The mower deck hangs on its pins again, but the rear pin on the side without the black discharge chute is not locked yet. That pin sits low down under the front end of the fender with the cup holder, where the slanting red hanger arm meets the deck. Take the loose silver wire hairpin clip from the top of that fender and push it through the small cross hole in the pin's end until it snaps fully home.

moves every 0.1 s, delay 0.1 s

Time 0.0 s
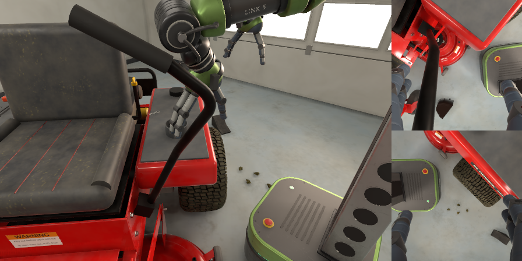C533 R546556467490599492419497559126t500425646i512574647m488574647e620481467 L505570370493600501581505559126t500575645i512426647m488426647e574486376

R501499500 L501499500
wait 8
R502500500 L501499502500501501500t500499500i500501500m500501500
R503501502 L500498512501506502500t500491500i500509500m500509500
R505502503500501500500 L498496525501513503500t500488500i500512500m500512500
R506502505500502500500 L494493539502523505500t500489500i500511500m500511500
R507503506 L489490549502530507500t500489500i500511500m500511500
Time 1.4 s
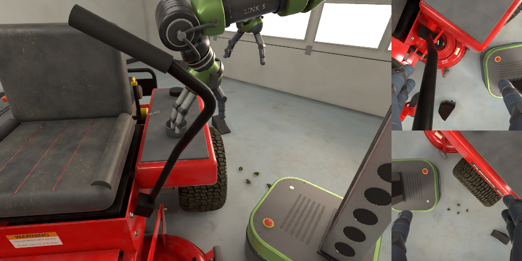C533 R546557467490599492419497559126t500425646i512574647m488574647e620481467 L504570374492600502584506553117t500568646i512434647m488434647e575486376

R508503506500503500500 L485487553502534509500t500489500i500511500m500511500
R509504506 L482485553502534510500t500489500i500511500m500511500
R509504506500503500500 L479483550502534510500t500489500i500511500m500511500
R509504507500503500500 L476480549501535510500t500489498i500511497m500511497
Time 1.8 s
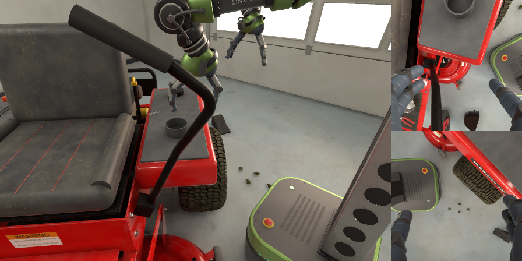C533 R549558469490599492421497561126t500425646i512574647m488574647e622482467 L499566391484598508597514519091t500555646i512447647m488447647e574486377

R510504507500503500500 L473478548501535510500t500489494i500511493m500511493
R511504507500503500500 L472476549500535510500t500488489i500512488m500512488
R511505507500503500500 L471474549499534509500t500487485i500512486m500512486
R511505508500503500500 L470471549498534509500t500489489i500511490m500511490
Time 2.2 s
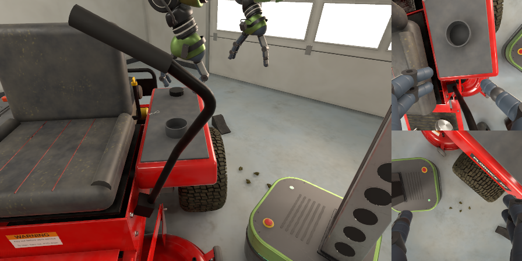C533 R552560471490599492423498564126t500425646i512574647m488574647e625482467 L489559408478596517594525478062t500541641i512461641m488461641e567485380

R511505508500504500500 L469469549497534509500t500490494i500509495m500509495
R511504507500504500500 L469467549497533508500t500495498i500504498m500504498
R512504507500504500500 L470466549496532507500t500496499i500503499m500503499
R512504507500503500500 L471464548495531507500t500492496i500506498m500506498
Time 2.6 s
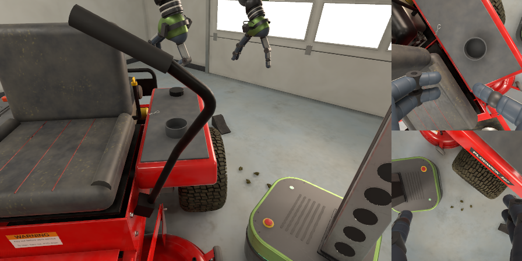C533 R555561474490599492425498567126t500425646i512574647m488574647e628483467 L479550423476595522578532446040t500529630i512472631m488472631e556483387

R512505507500503500500 L472462548494530506500t500485492i500511496m500511496
R511505506501503500500 L474460547493529506500t500497499i500502500m500502500
R511504505501503500500 L476458547491529505500t500505503i500497502m500497502
R510503505500503500500 L478457546490528504500
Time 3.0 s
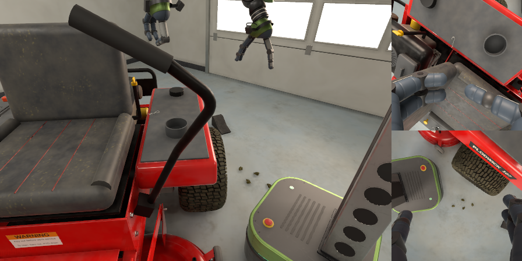C533 R559563477490599493429498570126t500425646i512574647m488574647e631484467 L467536442479594525546532417020t500518625i512480628m488480628e545477398

R510503505500503500500 L480455546489527503500
R510503505500503500500 L482454545489525502500i500499500m500499500
R509503504 L486456542489523501500
R508503504500502500500 L490459537490520500500
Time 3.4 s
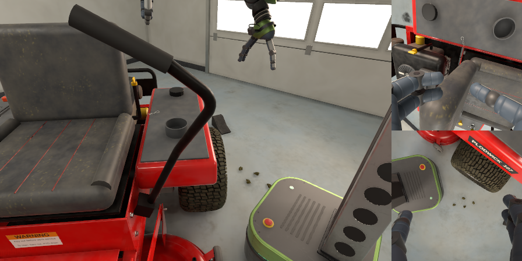C533 R562565478490599493431498572126t500425646i512574647m488574647e634484467 L460522458483597519515522404034t500526630i512475631m488475631e535468411

R507502503500502500500 L495467529491516500500
R507502502500502500500 L498475521493511500500
L500486511496507500500
L500493504
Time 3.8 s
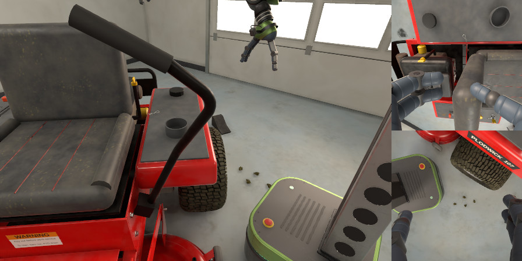C533 R564566480490599494433498574126t500425646i512574647m488574647e636485467 L457510469486598511494510401034t500526630i512475631m488475631e530458422

hold
L501499499500500500500
hold
hold
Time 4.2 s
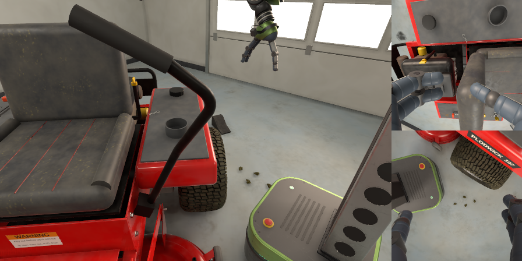C533 R565566480490599494433498574126t500425646i512574647m488574647e636485467 L457508470487599510491509401034t500526630i512475631m488475631e529457423

L501499500
hold
R502499500
hold
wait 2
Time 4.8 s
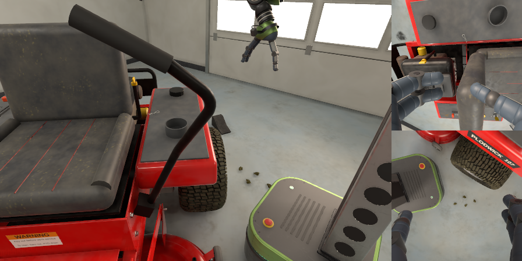C533 R565566480490599494433498574126t500425646i512574647m488574647e636485467 L456508471487599510492509401034t500526630i512475631m488475631e529456423

hold
R501502499 L501502499
R501506499e498507501 L501506499e499505501
R501512499e499513501 L502512499e499512501
R501518500e499520501 L502518499e499519501
R501523500e498523501 L501522500e499521501
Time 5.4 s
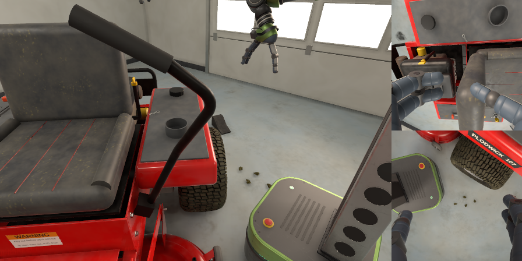C533 R565569480490599494433498574126t500425646i512574647m488574647e636487467 L457511470487599510492509401034t500526630i512475631m488475631e529458423

R500528500e497525501 L501528500e498523501
R500531500e496526501 L501531500e498524501
R501530499e497526501 L501529499e499525501
R501527499e498526501 L501526499e499524501
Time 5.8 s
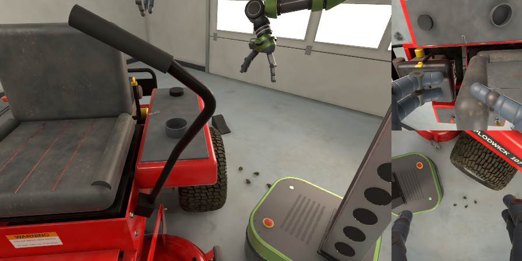C533 R565579480490599494433498574126t500425646i512574647m488574647e636495467 L457521471487599510492509401034t500526630i512475631m488475631e529467423

R501525499e499526501 L501524499e499524501
R501525500e499526501 L501525499e498524501
R501526500e498526501 L501526499e499524501
R501525500e499526501 L501525499e499524501
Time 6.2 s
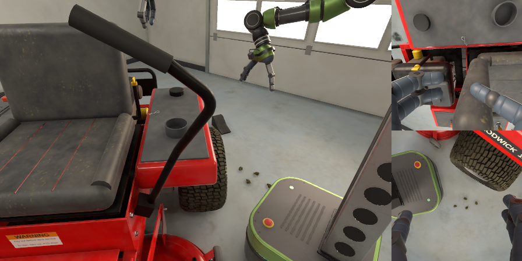C533 R565588480490599494433498574126t500425646i512574647m488574647e636504467 L457530470487599510492509401034t500526630i512475631m488475631e529476423

R500526500e498526501 L501525500e499524501
R501525499e499526500 L501524500e499524501
R501526499e499526501 L501525500e499524501
R501524499e499526500 L502524499e499524501
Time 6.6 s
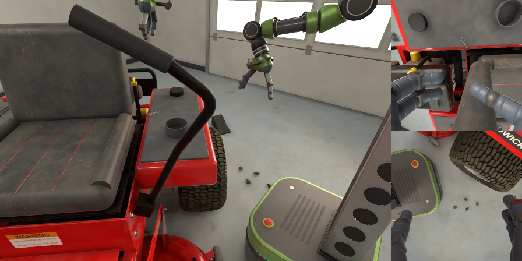C533 R565597480490599494433498574126t500425646i512574647m488574647e636513467 L456540471487599510492509401034t500526630i512475631m488475631e529485423

R501525500e498526501 L502525499e499524501
R501525500e498525501 L501525499e499524501
R501524500e499525501 L501524499e498523501
R500524500e499525501 L501523499e498523501
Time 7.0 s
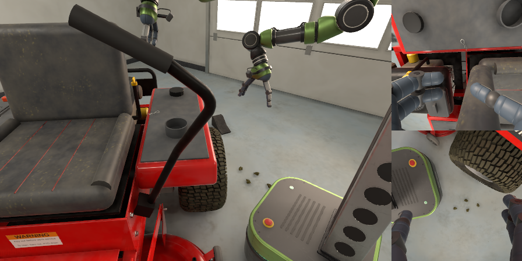C533 R565605480490599494433498574126t500425646i512574647m488574647e636522467 L457547470487599510492509401034t500526630i512475631m488475631e529494423

R500525500e498525501 L501524499e499524501
R501526499e498526501 L501525499e499524501
R501525499e499526500 L501525500e499524501
R501525499e499526500 L501525500e499524501
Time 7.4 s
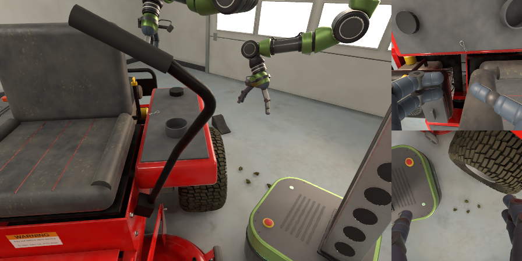C533 R565615480490599494433498574126t500425646i512574647m488574647e635531467 L457557470487599510492509401034t500526630i512475631m488475631e529503423

R500525500e499526501 L501524500e499524501
R501523500e499526500 L501522499e499524501
R500519500e501526500 L501518499e498524501
R501513500e501520500 L501513499e498518501
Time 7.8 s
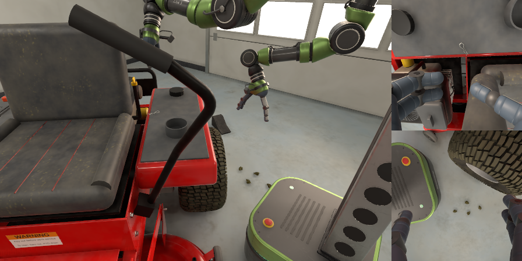C533 R565623480490599494433498574126t500425646i512574647m488574647e636540467 L457566470487599510492509401034t500526630i512475631m488475631e529512423

R501507499
hold
hold
hold
hold
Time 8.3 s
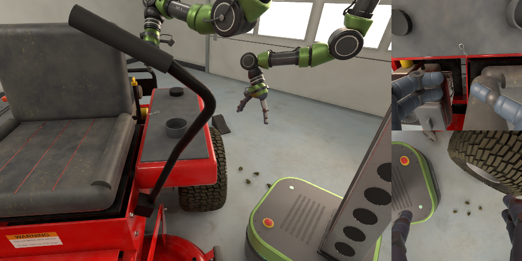C533 R565626480490599494433498574126t500425646i512574647m488574647e636545466 L457568470487599510492509401034t500526630i512475631m488475631e529517423

R500501500 L501501500
R500505500e499505501 L501505500e499503501
R501511500e499511501 L501510500e499509501
R501518500e499519500 L501518499e499517501
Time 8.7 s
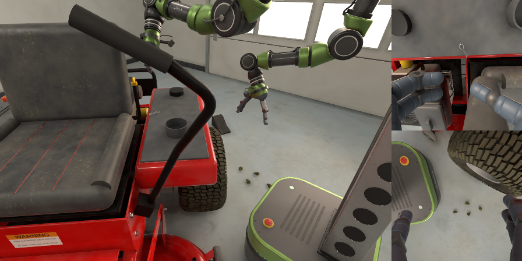C533 R565627480490599494433498574126t500425646i512574647m488574647e636545467 L457569470487599510492509401034t500526630i512475631m488475631e529517423

R501524500e499523501 L501524499e499522501
R500530500e497525501 L501530499e499524501
R500530500e497525501 L501529500e499524501
R501527500e498525501 L501527500e499524501
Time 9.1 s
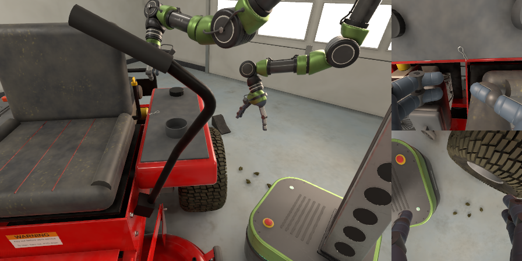C533 R565636480490599494433498574126t500425646i512574647m488574647e636552467 L457578470487599510492509401034t500526630i512475631m488475631e529524423

R501525499e499525500 L501525500e499524501
R501525499e499525500 L501525499e499524501
R501526499e499525501 L501525499e499524501
R501525500e499525501 L501524499e499524501
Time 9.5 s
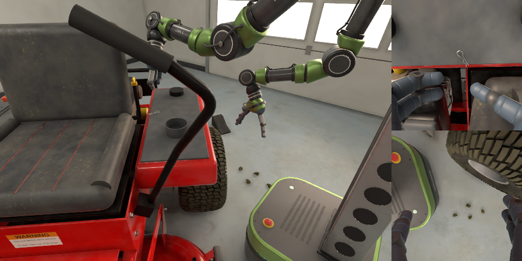C533 R565645480490599494433498574126t500425646i512574647m488574647e636561467 L457588470487599510492509401034t500526630i512475631m488475631e529533423

R500524500e499525501 L501524500e499524501
R500524500e499526501 L501524500e499524501
R500526500e499526501 L501525500e499524501
R501525500e499526500 L501524499e499524501
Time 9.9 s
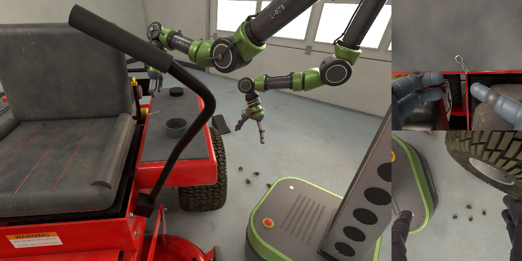C533 R565653480490599494433498574126t500425646i512574647m488574647e636570467 L457595471487599510492509401034t500526630i512475631m488475631e529542423

R501524500e499525500 L500524499e499524501
R501524500e499525500 L500524499e499524501
R500525499e499526500 L501524499e499524501
R500522499e500526500 L501521500e499524501
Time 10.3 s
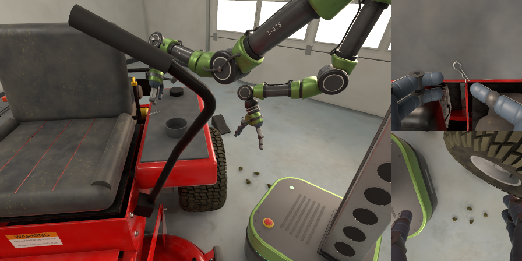C533 R565663480490599494433498574126t500425646i512574647m488574647e636579467 L457605470487599510492509401034t500526630i512475631m488475631e529551423

R500516500e501523500 L501516500e499521501
R501508500
R501503500
hold
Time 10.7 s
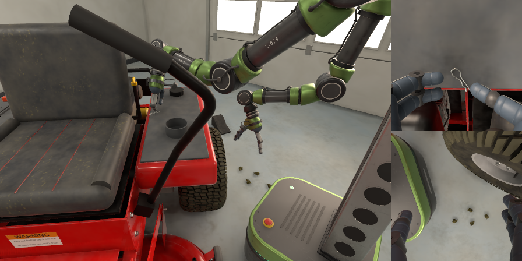C533 R565668480490599494433498574126t500425646i512574647m488574647e636587467 L457610471487599510492509401034t500526630i512475631m488475631e529559424

hold
hold
hold
L500502500499500499500
L499503501498500497500
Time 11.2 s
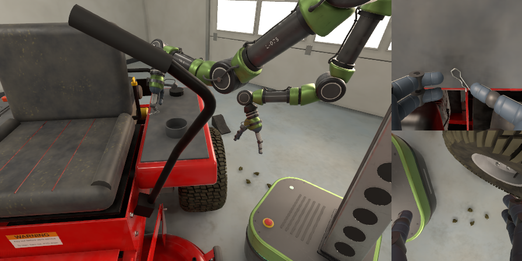C533 R565668480490599494433498574126t500425646i512574647m488574647e636587467 L457611471487599510492509401034t500526630i512475631m488475631e529559424

L499505502497500496500
L499505501497500496500
L499505501497500496500
L499505501497500496500
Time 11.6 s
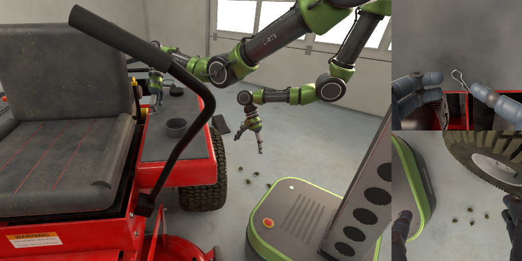C533 R565668480490599494433498574126t500425646i512574647m488574647e636587467 L456613471491599507492506401034t500526630i512475631m488475631e526555426

L499505501497499496500
L500506501497499496500
L500506500498500497500
L501506499
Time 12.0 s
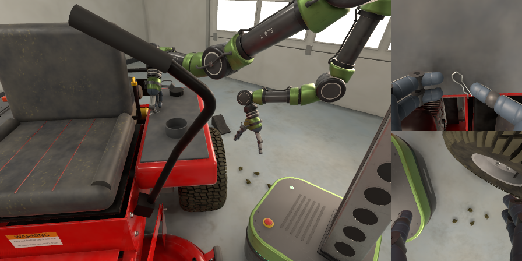C533 R565668480490599494433498574126t500425646i512574647m488574647e636587467 L456615472496600503493503400034t500526630i512475631m488475631e523549429

L501505499
L501506499500500500500
L501506499
L501506499
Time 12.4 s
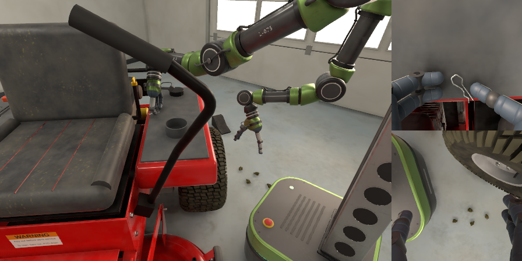C533 R565668480490599494433498574126t500425646i512574647m488574647e636587467 L456617472497600502492502400034t500526630i512475631m488475631e521546430

L501499499
Lt500501501
L501498500
Lt500501501
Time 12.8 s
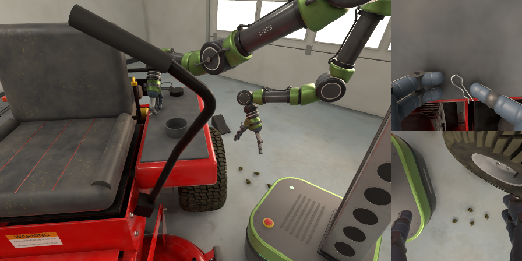C533 R565668480490599494433498574126t500425646i512574647m488574647e636587467 L455617471497600502493502400034t500526629i512475631m488475631e521546430

Lt500501501
hold
L502500499t500495500i500505500m500505500
L503501499
Lt500495500i500505500m500505500
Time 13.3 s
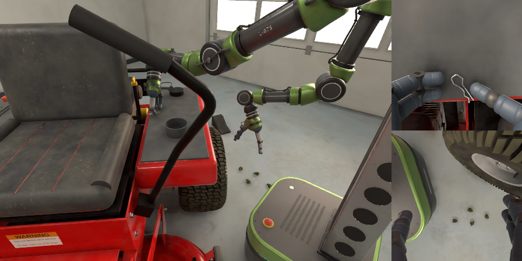C533 R565668480490599494433498574126t500425646i512574647m488574647e636587467 L456617472497600502493502400031t500525630i512477631m488477631e521546430

Lt500495500i500505500m500505500
Lt500495500i500505500m500505500
Lt500495500i500505500m500505500
Lt500495500i500505500m500505500
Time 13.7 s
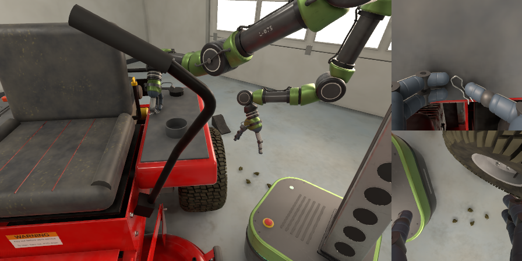C533 R565668480490599494433498574126t500425646i512574647m488574647e636587467 L456617471497600502493502400018t500518629i512483631m488483631e522546430

Lt500496500i500505500m500505500
Lt500496501i500505500m500505500
Lt500496501i500505500m500505500
Lt500501501i500500499m500505500
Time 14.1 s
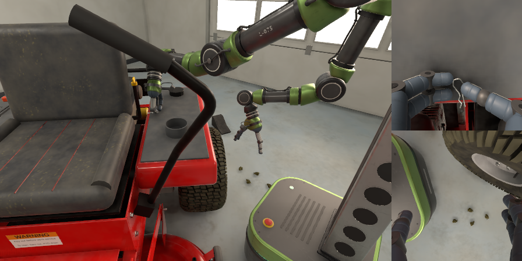C533 R565668480490599494433498574126t500425646i512574647m488574647e636587467 L456617472497600502493502400009t500514629i512487631m488488631e522546430

Lt500501500i500500499m500505500
Lm500505500
Lt500499500i500501500m500500499
Lt500496498i500503499m500500499
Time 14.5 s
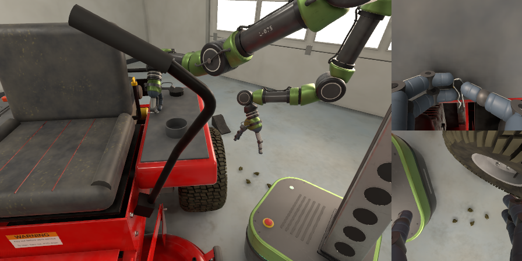C533 R565668480490599494433498574126t500425646i512574647m488574647e636587467 L456617472497600502492502400006t500514629i512487630m488494630e522546430

Lm500500499
hold
hold
hold
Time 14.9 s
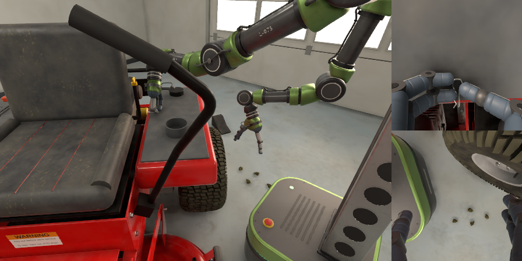C533 R565668480490599494433498574126t500425646i512574647m488574647e636587467 L456617472497600502493502400004t500512628i512488631m488493629e522546430

hold
L502499499
L502499498
Li500503499
hold
